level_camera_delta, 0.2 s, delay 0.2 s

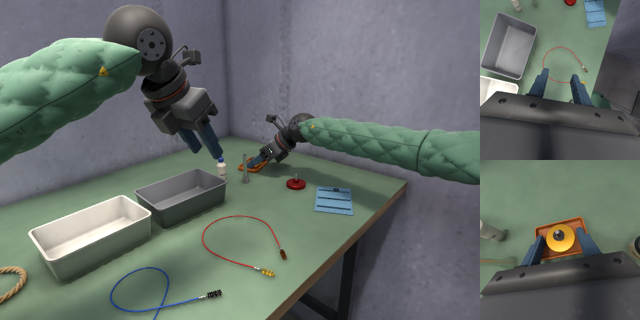R 35 366 921, -68 63 37, 47 0 88, 62. L -69 172 506, 31 87 39, 77 0 -63, 43. Camera 387, -1 36 93, 100 4 0

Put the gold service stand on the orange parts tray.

R501457494497500494501
